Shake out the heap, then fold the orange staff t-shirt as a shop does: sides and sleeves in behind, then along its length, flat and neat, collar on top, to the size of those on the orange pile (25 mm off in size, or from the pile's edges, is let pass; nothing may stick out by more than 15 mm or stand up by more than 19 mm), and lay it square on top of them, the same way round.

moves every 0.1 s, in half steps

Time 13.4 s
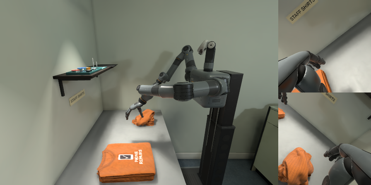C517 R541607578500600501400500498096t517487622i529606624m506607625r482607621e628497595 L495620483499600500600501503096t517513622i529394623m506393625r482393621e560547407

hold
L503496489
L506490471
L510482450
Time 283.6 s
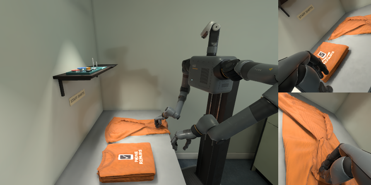C517 R550673527500600500427500569000t516546622i524553624m506550624r487548621e623593572 L563629405492600503593509465028t517476624i526431625m506431625r485431621e645524363

hold
R503478501e499496510
R503456501
R499444505
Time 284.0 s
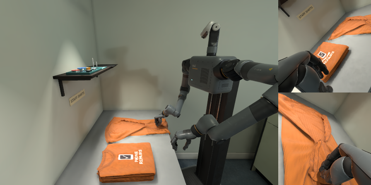C517 R550667527500600500427500569000t516546622i524553624m506550624r487548621e623592574 L563629405492600503593509465028t517476624i526431625m506431625r485431621e645524363

R493444511501500497500
R482450529
R471458549500500500500m500493496r500502500
R459464565t503514494i499490496m500496498r500504500e492476542
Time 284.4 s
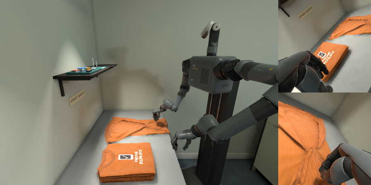C517 R545657534500600500427500569000t516546622i524553624m506550625r487548621e624589579 L563629404491600503593509465028t517476624i526431625m506431625r485431621e645524363

R452468576t501506497i500495498m500498499e485474546
R448472581t500498500i500500499m500501500e485474541
R448476581t500497500i500501500e487474538
R448480574500498500500e484474532
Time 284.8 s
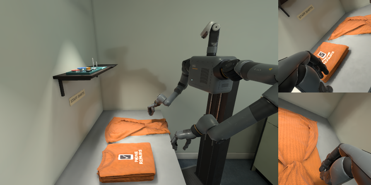C517 R534651552501600500427501569000t516543622i524554624m506551625r487552621e621583588 L563629405492600503593509465028t517476624i526431625m506431625r485431621e645524363

R451484567e484478528
R452484565501496502500i500499500e483478526
R452486565501494502500e482478524
R449488564e478478522
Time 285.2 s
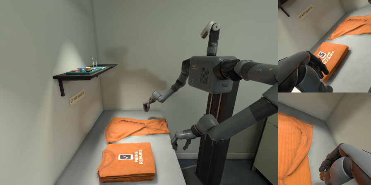C517 R523648566501600500425501566000t516542622i524554625m506551625r487552621e618578594 L563629405491600503593509465028t517476624i526431625m506431625r485431621e645524363

R448490562500496500500i500499500
R447490563500494500500
R446490562i500498499
R450494557501496502500t499501500
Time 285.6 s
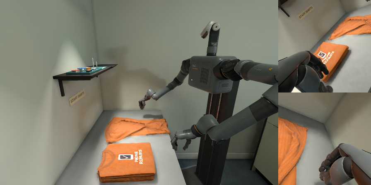C517 R511646580501600499423501564000t516542622i524554625m506551625r487552621e612575598 L563629405491600503593509465028t517476624i526431625m506431625r485431621e645524363

R456496551501496502500
R465498539m500499500
R474498527500498500500e481490507
R487498514
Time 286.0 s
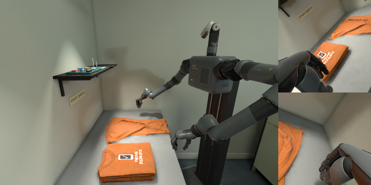C517 R504646588501600500422501562000t516542622i524554624m506551625r487552621e607572599 L563629405492600503593509465028t517476624i526431625m506431625r485431621e645524363

R496498505i500498500
hold
hold
R496500481500498500500 L492502509t500501500i500499500m500499500r500499500
R490498462500496500500t499496501i500503500m500504500r500505500 L482506517499500498500
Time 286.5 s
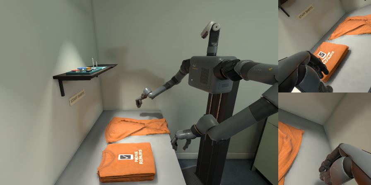C517 R504645587501600500421501562000t516542622i524553625m506551625r487552621e606573599 L562629405491600503593509465028t517476624i526431625m506430625r485431621e644524363

R483498443500494500500t499487501i501510501m500510500r499513501 L473508520
R479498431500494500500t499482501i501515500m500520502r498517500 L467512523498500497500
R480496426501492502500t500485501i501513500m500514500r499512500 L468514525
R479494424501492502500i501508499m500510499r499508499 L468512525498500497500
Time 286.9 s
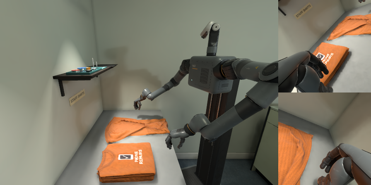C517 R499645573500600500418500558024t515527623i525566625m506567626r486567621e601577594 L555632411494600503593507465030t517476624i526430625m506430625r485430621e629521364

R481494423500492500500m500503499e463516473 L469510530
R479494424500492500500t501499500e463514473 L468510528498500497500
R480496426500492500500e466516469 L466512529
R480496426500492500500t501500500e466516464 L466512529499500498500
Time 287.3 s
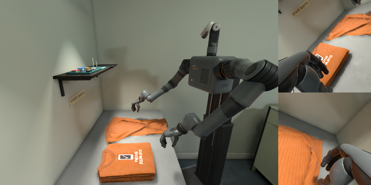C517 R495644556500600501415500553030t516524624i526569624m506570625r485570621e593580588 L548634417496600502594504465030t517476624i526430625m506430625r485430621e616521367

R479494424500492500500t501500500e466514462 L468510528499500498500
R479494424500492500500e465512460 L469510530498500497500
R480496426500492500500e465512460 L467510531
R479496424498492501500e467510459 L467512531499500498500
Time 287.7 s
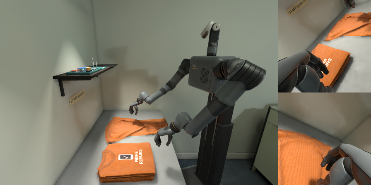C517 R490643539500600501412500548030t517524624i526569624m506570625r485570621e586583579 L541637423498600501594502465030t517476624i526430625m506430625r485430621e604522372

R482494432498494501500 L469512527499500498500
R484494440500494500500 L473508525499500498500
R488496451500494500500 L480506518499500498500
R492498466 L486504512
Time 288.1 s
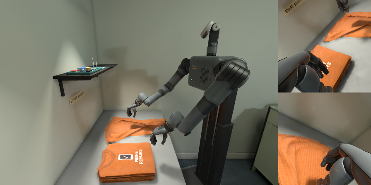C517 R486642526500600501410500543030t517524624i526569624m506570625r485570621e580585571 L535639428500600500594500465030t517476624i526430625m506430625r485430621e597523377

R495500484
R499498494 L498500504
hold
hold
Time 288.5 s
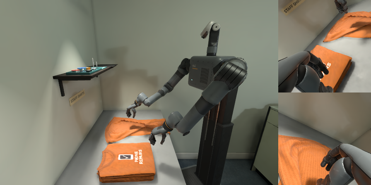C517 R486642524500600500410500543030t517524624i526569624m506570625r485570621e579585569 L534639429500600500594500465030t517476624i526430625m506430625r485430621e595523378

B501500499
B507500492
B519500478
R497504502 B532499463
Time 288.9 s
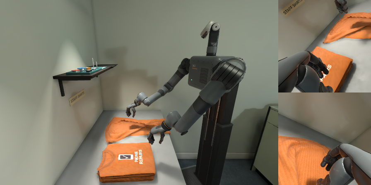C517 R484641527499600500411499546030t517524624i526569624m506570625r485570621e577585570 L530639432499600500593501462030t517476624i526430625m506430625r485430621e589523379

R490508503 L489504502 B543498450
B551497441
L490504503 B555497438
B557497437
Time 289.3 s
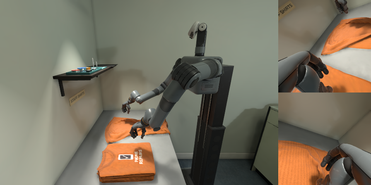C517 R470642551500600501420500560030t517524624i526569624m506570625r485570621e571585577 L499639449500600500585500447030t517476624i526430625m506430625r485430621e549523386

R504498502 B555497438
B549497443
B540498455
B528499470
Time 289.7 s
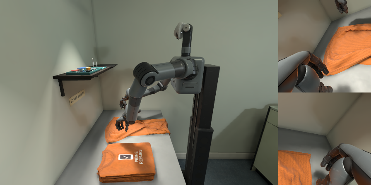C517 R461643577500600500432500573030t517524624i526569624m506570625r485571621e565585585 L471640471500600500574500433030t517476624i526430625m506430625r485430621e511523401

R507494496 B516499484
R508492493 L510494494
hold
hold
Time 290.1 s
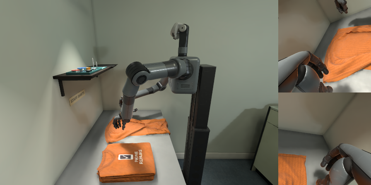C517 R460642580500600500434500575030t517524624i526569624m506570625r485571621e563585586 L468639474500600500573500431030t517476624i526430625m506430625r485430621e504523403

R500500500 L500500500
hold
hold
hold
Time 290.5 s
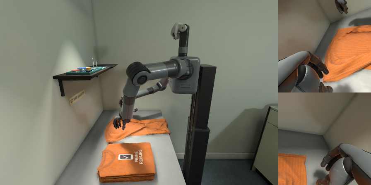C517 R460642581500600500434500575030t517524624i526569624m506570625r485571621e564585586 L468639475500600500573500431030t517476624i526430625m506430625r485430621e504523403

hold
hold
hold
L498500501 B500500500
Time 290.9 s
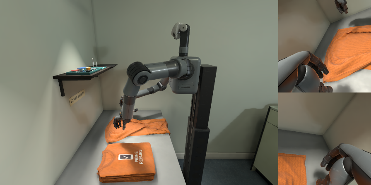C517 R460642580500600500434499575030t517524624i526569624m506570625r485571621e564585586 L468639474500600500572500431030t517476624i526430625m506430625r485430621e504523403

hold
Re499508503 Le500500500
R502498499e500514504 L502498499e500500500
R502496499e500518504 Le502500499
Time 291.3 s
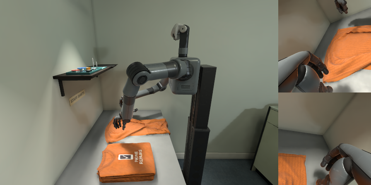C517 R460642580500600500434500575030t517524624i526569624m506570625r485571621e564587586 L468639475500600500572500431030t517476624i526430625m506430625r485430621e504523403

Re500518504 Le502500499
Re499522505 Le502500499
Re499526505 Le502500499
Re500530507 Le504500500
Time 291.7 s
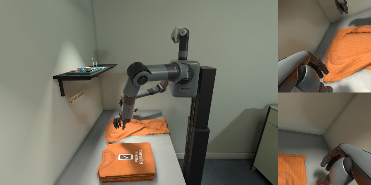C517 R460642580500600500434500575030t517524624i526569624m506570625r485571621e564591587 L468639474500600500572500431030t517476624i526430625m506430625r485430621e505524403

R501498502e498530508 L500498500e504500500
Re497532506 Le506500499
Re497534506 Le509502499
Re495536507 Le509502499
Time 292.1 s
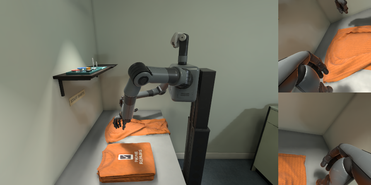C517 R460642581500600500434500575030t517524624i526569624m506570625r485571621e563598589 L468639474500600500573500431030t517476624i526430625m506430625r485430621e506524403

Re494536506 Le510502501
Re494534506 Le510502501
Re494532506 Le512502500
R502498499e494532506 Le513504502
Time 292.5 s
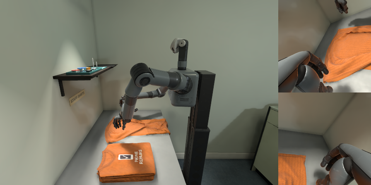C517 R460642581500600500434499575030t517524624i526569624m506570625r485571621e562606590 L468639474500600500572500431030t517476624i526430625m506430625r485430621e509525403

Re493534504 Le513506499
R500500500e491534505 Le517512493
Re490534506 Le520518486
R500500500e489534504 Le522520485
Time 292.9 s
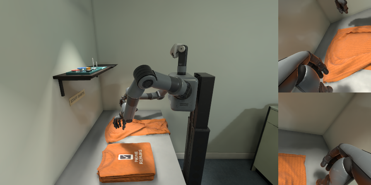C517 R460642581500600500434500575030t517524624i526569624m506570625r485571621e560613591 L468639474500600500573500431030t517476624i526430625m506430625r485430621e513528401

Re489534504 L500500500e521518488
Re490530503 Le518516492
Re490524503 Le517514493
R500500500e492520502 Le512514493
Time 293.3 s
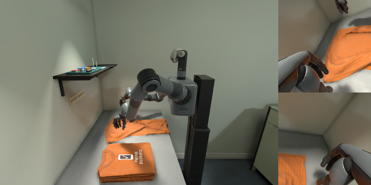C517 R460642581500600500434500575030t517524624i526569624m506570625r485571621e558620592 L468639474500600500573500431030t517476624i526430625m506430625r485430621e517531399

Re494518501 L501502502e510512494
Le507510496
hold
Re498506501 Le503504498
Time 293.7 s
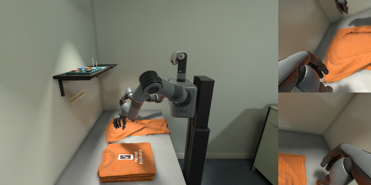C517 R460642580500600500434500575030t517524624i526569624m506570625r485571621e557623592 L468639475500600500573500431030t517476624i526430625m506430625r485430621e519533398

hold
hold
R500500500
hold
hold
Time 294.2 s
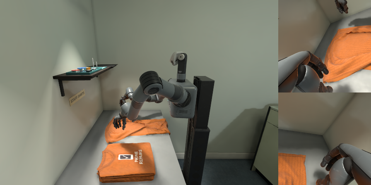C517 R460642581500600500434500575030t517524624i526569624m506570625r485571621e557623592 L468639475500600500573500431030t517476624i526430625m506430625r485430621e519533397

R488506503500504500500t500499500i500501500m500501500r500501500 L487508501501506502500t500501500i500499500m500499500r500499500
R472514504499510498500 L471516505503514501500
R458524508499516498500i500501500 L456526507504520502500
R449530511497518499500 L447534508505524504500
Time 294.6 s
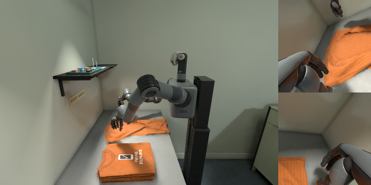C517 R454646582501600500441501581032t517523624i526570624m506571625r485571621e552623590 L461643476498600502564502423032t517477624i526429625m506429625r485429621e516538398

R449534511497520499500 L448540507506526503500
R454538508497520499500 L451540507506526503500
R458540508497520499500 L456544507506526503500
R461542509499520498500 L459548505505526504500
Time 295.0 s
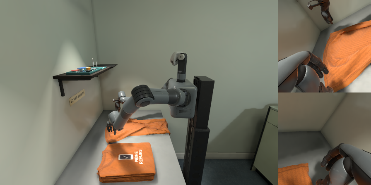C517 R444654584502600497454504589032t517523624i526571624m506571625r485571621e543621583 L450652478498600506547507412032t517477624i526429625m506429625r485429621e509550401

R464546509497520499500 L464550505506524503500
R467548507497520499500 L466552506507520505500
R473546506497516499500 L471552503507516505500
R478544506498514501500 L478550501506514503500
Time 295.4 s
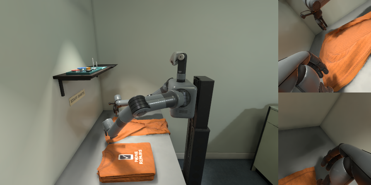C517 R437664586503600495467506594032t517523624i526571624m506571625r485571621e535619576 L443664479496599511533512406032t517477624i526429625m506429625r485429621e504564404

R484536505498512501500 L485542502505512501500
R490526503498508501500 L491530501504508502500
R497514502 L496514500
hold
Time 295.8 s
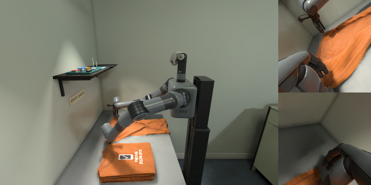C517 R435669586502600494471507596032t517523624i526571624m506571625r485571621e532618572 L441669479496599514528514405032t517477624i526429625m506429625r485429621e503572406

R502498499500500500500
hold
R500500500 L500502500
R500506500 L500506500
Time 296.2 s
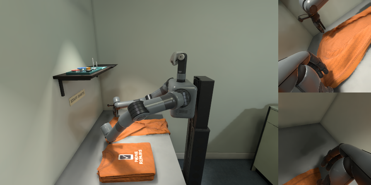C517 R435669586502600494471507596032t517523624i526571624m506571625r485571621e532618572 L441670479496599514528514405032t517477624i526429625m506429625r485429621e503572406

R501510502 L500508500
R503514501 L498512501
R503516501498500501500 L498516501
R501518502 L500518500
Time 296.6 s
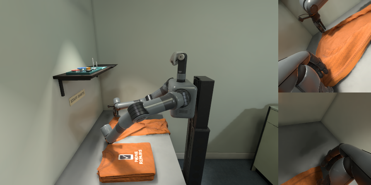C517 R435673587502600493471507596032t517523624i526571624m506571625r485571621e532618572 L441673479496599514529514405032t517477624i526429625m506429625r485429621e503575406

R501516502 L500514500
R503512501 L500510500
R503508501 L500508500
hold
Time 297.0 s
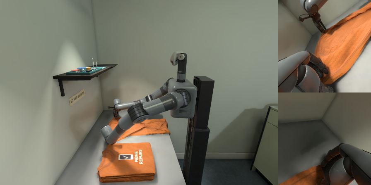C517 R436675587502600493471507596032t517523624i526571624m506571625r485571621e533619571 L441675479496599514528514405032t517477624i526429625m506429625r485429621e503577407

L500502500
R500500500
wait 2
R500502500
R500504500 L500504500
R500506500 L500506500
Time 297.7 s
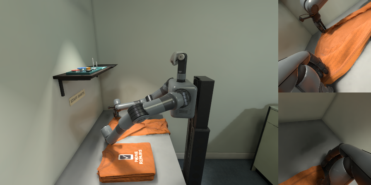C517 R436676587502600493471507596032t517523624i526571624m506571625r485571621e533619571 L441675479496599513529514405032t517477624i526429625m506429625r485429621e503577407

R499506498
R499506498
R499506498 L500506500500502500500t501501500
R500508500
